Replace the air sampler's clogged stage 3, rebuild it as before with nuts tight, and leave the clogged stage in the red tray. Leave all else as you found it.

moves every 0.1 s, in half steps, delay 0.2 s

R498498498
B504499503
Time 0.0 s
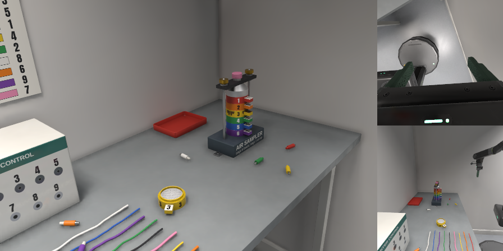C524 R653555446500600500589500545110e619465366

B514497512
B527495524
B540493535
B551492543
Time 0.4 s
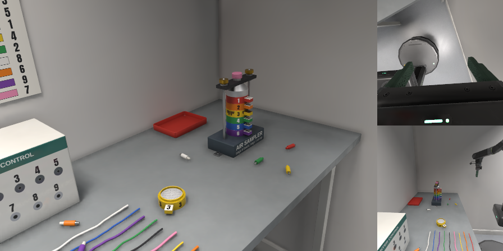C524 R647555451500600500587500549110e616465371

B558491548
B561490552
B561490552
B557491550
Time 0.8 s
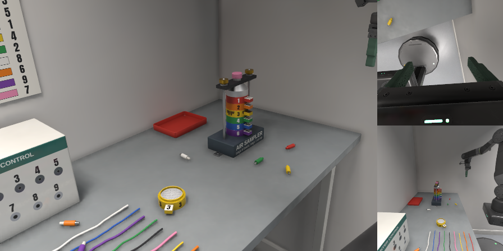C524 R621555478500600500580500560110e602465393

B551492544
B541493536
B529495525
B515497514
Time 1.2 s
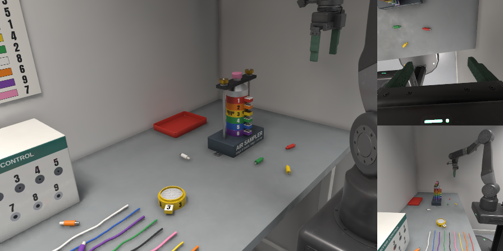C524 R593555498500600500571500570110e586465411

R503498494
hold
hold
hold
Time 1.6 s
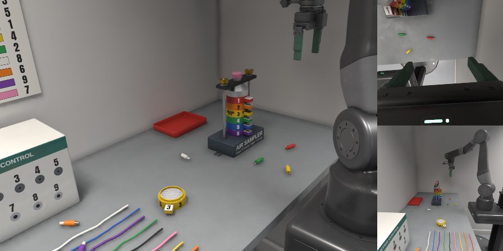C524 R589555500500600500569500572110e583464414

hold
hold
hold
R494498501500514500460
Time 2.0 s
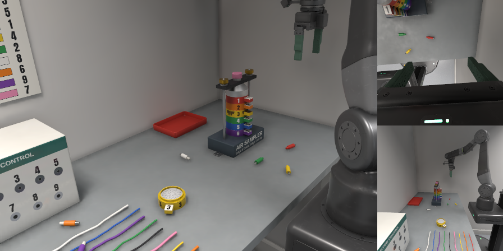C524 R588555501500600500569500572110e583465414

R483494504500532500460
R471492507500560500460
R462490512500584500500
R456488515500596500460
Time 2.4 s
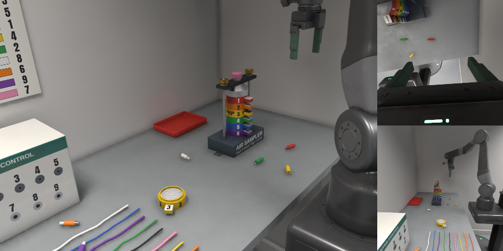C524 R585554502500600500585500553107e582465415

R454486515500600500460
R452486514500604500500
R452488514500604500500
R452492514500604500500
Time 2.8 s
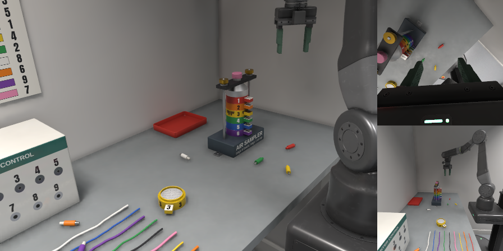C524 R575552506500600500598500482070e579466417

R454496515502604500500
R454498515502604500500
R454502515500604500500
R452506514500604500500
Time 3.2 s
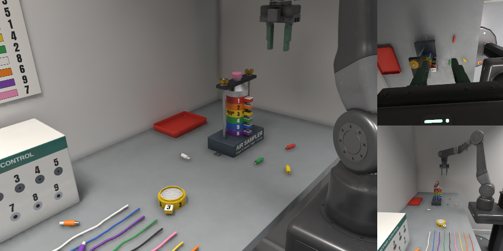C524 R567551509500600500565500424045e577466420

R454508515500604500500
R454510515502604500500
R454512515502604500500
R454512513500602500500
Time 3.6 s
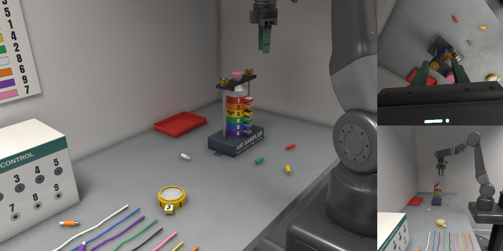C524 R555553513501600500484500401045e571469426

R458510513500594502500
R469508508502570500500
R481504504502544500500
R492500499500522500500
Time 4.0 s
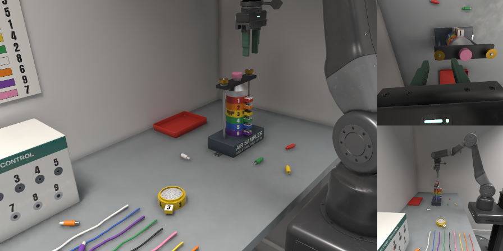C524 R546555516500600500427500432045e567471430

hold
hold
hold
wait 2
R503498494
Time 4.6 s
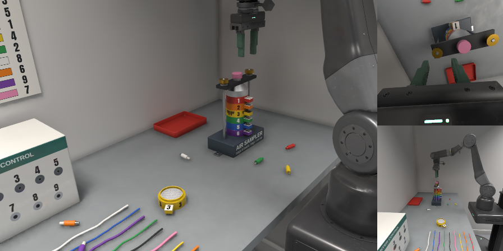C524 R545555517500600499420500439045e567472430

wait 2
R500498498
hold
R500504498
R504518498502502500500
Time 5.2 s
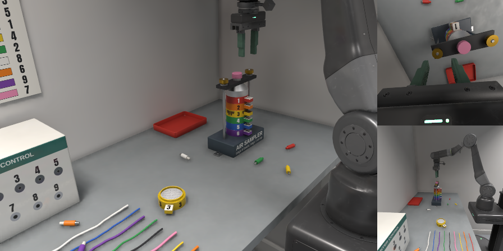C524 R546555516500600499420500439045e567471430

R506538499
R508558499
R508562499
R506548499
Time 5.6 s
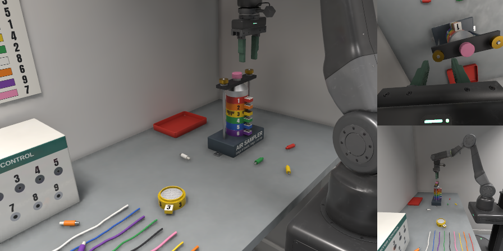C524 R547563517500600500420500440045e566472432

R502528498500502500500
hold
hold
hold
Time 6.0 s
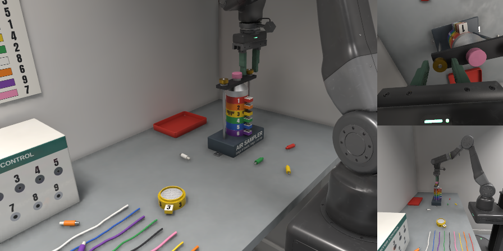C524 R547571517500600500419500441045e566474434

hold
R500498496502500500460
R500498496500500500460
R500498498500500500460
hold
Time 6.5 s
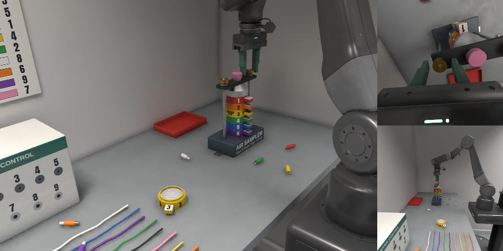C524 R547571517500600500419500441045e566474434

hold
R500498496500500500472
R500498496500494500500
R500498496500458502500
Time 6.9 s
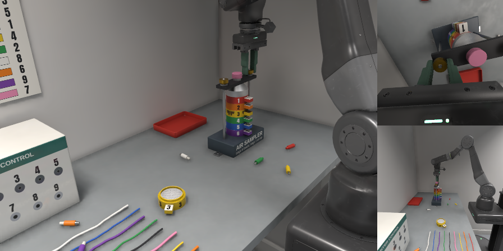C524 R547571517500600500419500441027e566474434

R500498496500414502500
R500498496500392500500
R500496496500388500500
R500496496500388500500
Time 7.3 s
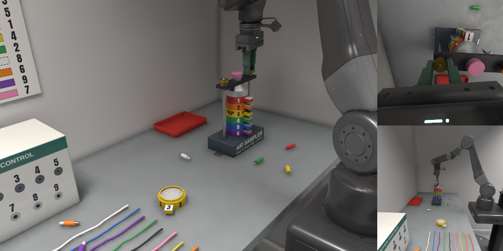C524 R547571517500600500460500408027e566474434

R500496496500388500500
R500496498500388500500
R500494498500388500500
R500494498500388500500
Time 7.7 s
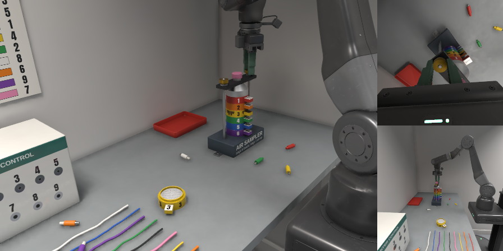C524 R547571517500600500531500405027e566474434

R500494498500388500500
R500494498500388500500
R500494498500388500500
R500494498500388500500
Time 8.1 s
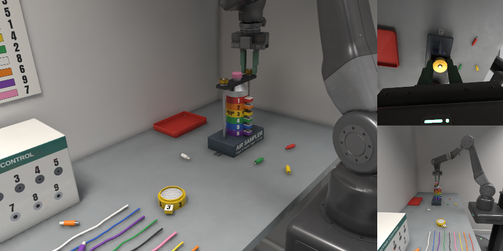C524 R547571517500600500595500469027e566474434

R500494498500388500500
R500494498500388500500
R500494498500388500500
R500494498500388500500
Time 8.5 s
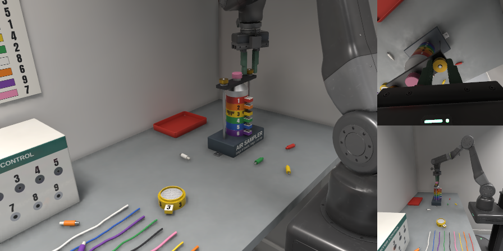C524 R547571517500600499587500550027e566474434

R498494498500388500500
R498494498500388500500
R498494498500388502500
R498494498500388502500
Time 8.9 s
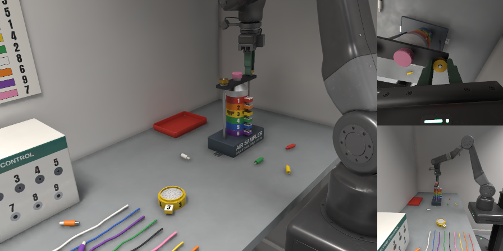C524 R547571517501600500522500598027e566474434

R498494498500388500500
R498494498500388500500
R498494498500388500500
R498494498500388500500
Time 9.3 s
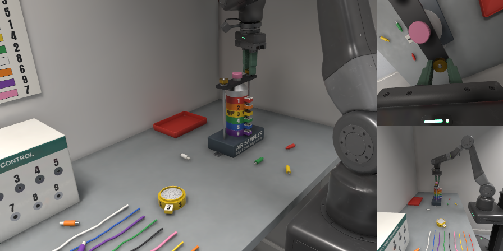C524 R547570517501600500442500582027e566474434

R498494496500388500500
R498494496500388500500
R498494496500394500500
R500494496500430500500
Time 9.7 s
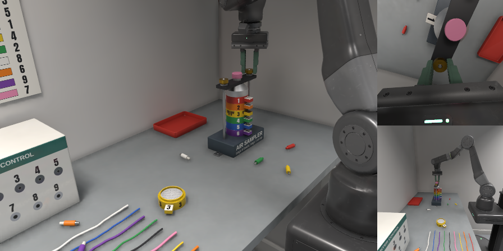C524 R547570517500600500401500512027e566473434

R500494496500472500500
hold
hold
R500494496500500500512
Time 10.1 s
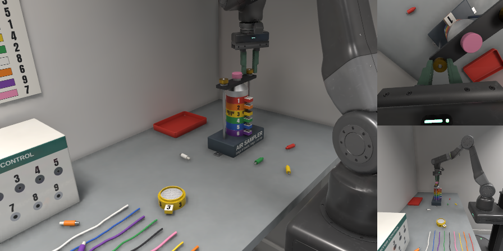C524 R547570517500600501402500480027e566473434

hold
hold
hold
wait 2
R498500498500506500500
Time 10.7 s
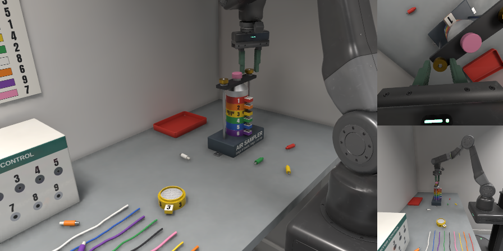C524 R547570517500600501402500480039e566473434

R500498498500542500500
R500498498500584500500
R500500496500608500500
R500500496500612500500
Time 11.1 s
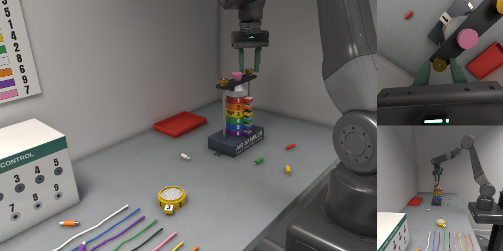C524 R547570517500600500401500512039e566473434

R502498496500612500500
R502498498500612500500
R500498498500612500500
R500500498500612500500
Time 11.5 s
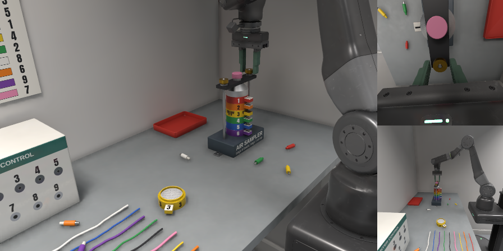C524 R547570517500600500442500582039e566474434

R500498496500612500500
R500498496500612500500
R500498496500612500500
R500500498500612500500
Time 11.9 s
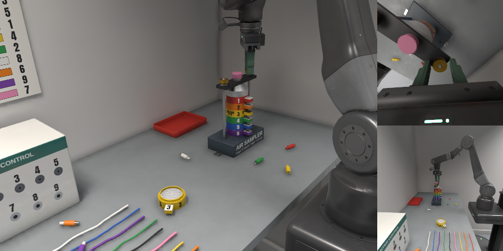C524 R547570517500600500522500598039e566474434

R500500498500610500500
R500498498500612500500
R500498496500612500500
R500498496500612500500
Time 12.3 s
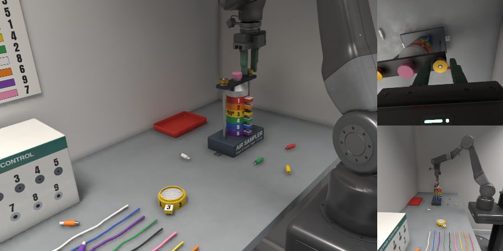C524 R547570517500600499587500550039e566474434

R500498498500612500500
R500498498500612500500
R500500498500612500500
R500498496500612500500
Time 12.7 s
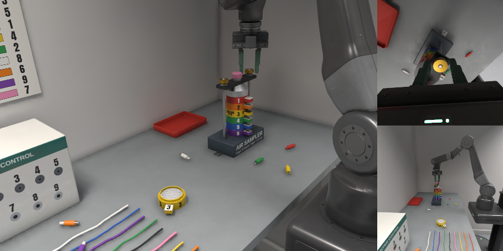C524 R547570517500600499595500469039e566474434

R500498496500612500500
R502498498500610500500
R502500498500610500500
R500498498500612500500
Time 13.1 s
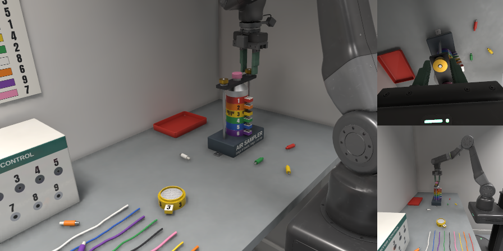C524 R547570517499600500541500409039e566474434

R500498496500612500500
R500498496500612500500
R500498498500612500500
R500498498500608498500
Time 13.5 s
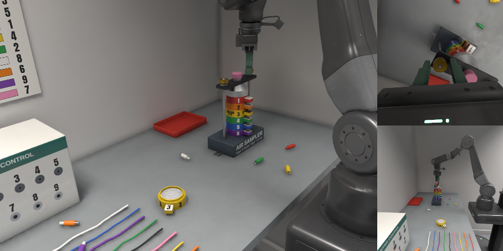C524 R547570517499600500460499408039e566474434

R500500498500570498500
R500500498502526500500
hold
R500496496500500500500
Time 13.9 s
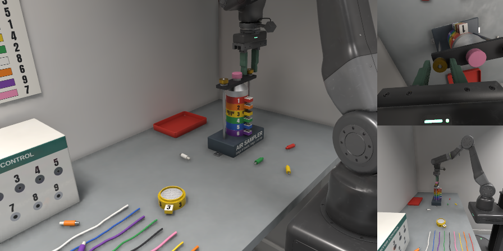C524 R547571517500600500420500440039e566474434

hold
hold
R500500498500500500462
hold
hold
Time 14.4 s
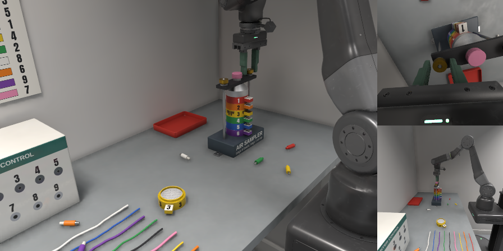C524 R547570517500600500420500441039e566474434

hold
hold
hold
R500498496500494500500
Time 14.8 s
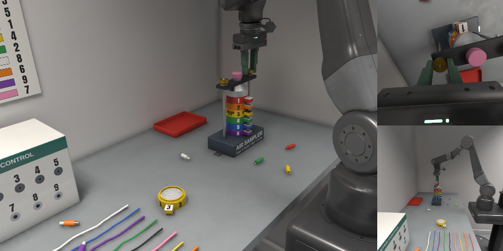C524 R547571517500600500419500441027e566474434

R500498496500458500500
R500498496500416500500
R500496496500394500500
R500496496500388500500
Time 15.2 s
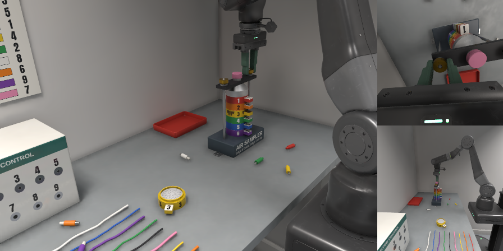C524 R547571517500600500434500425026e566474434

R500496496500388500500
R500494496500388502500
R500494498500388502500
R500494498500388500500
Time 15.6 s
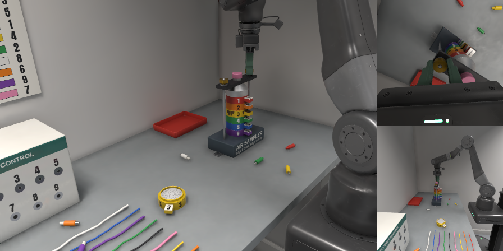C524 R547571517500600500511500401026e566474434

R500492498500388500500
R500492498500388500500
R500492498500388500500
R500492498500388500500
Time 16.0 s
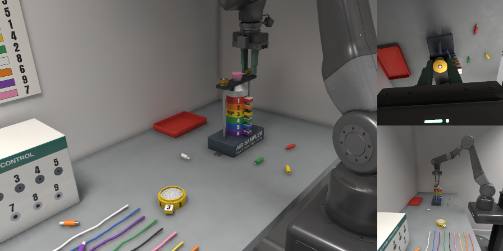C524 R547570517500600500581500441026e566474434

R500492498500388500500
R500492498500388500500
R500492498500388500500
R500492498500388500500
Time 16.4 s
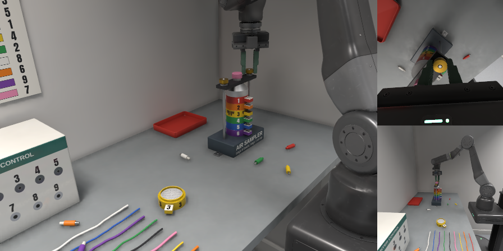C524 R547570517500600499598500520026e566474434

R500492498500388500500
R500492498500388500500
R498492498500388500500
R498492498500388500500
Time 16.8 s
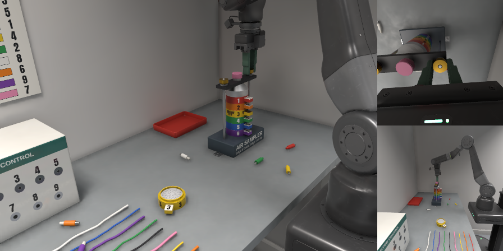C524 R547570517501600500551500586026e566474434

R498492498500388500500
R498492498500388500500
R498492498500388500500
R498492498500388500500
